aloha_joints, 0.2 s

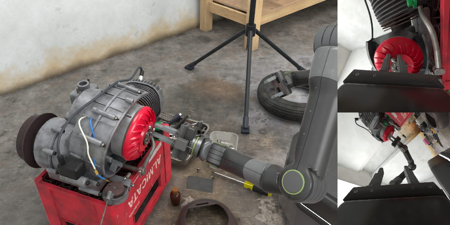R joints 26 3 37 102 -105 -165, 456 -37 315, -21 95 23, -67 3 -74, 58. L joints -20 35 96 -97 -38 17, 437 550 404, 86 48 19, -6 46 -88, 19. Torso joints 229. Camera -332 1043 1117, 67 -47 -58, -60 -80 -4
[-0.346, 0.604, 1.670, -1.697, -0.657, 0.294, 0.18, 0.446, 0.056, 0.650, 1.783, -1.834, -2.884, 0.53, 0.229]

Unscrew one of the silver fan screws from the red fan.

[-0.346, 0.606, 1.678, -1.691, -0.657, 0.682, 0.08, 0.446, 0.055, 0.649, 1.782, -1.834, -2.885, 0.53, 0.229]
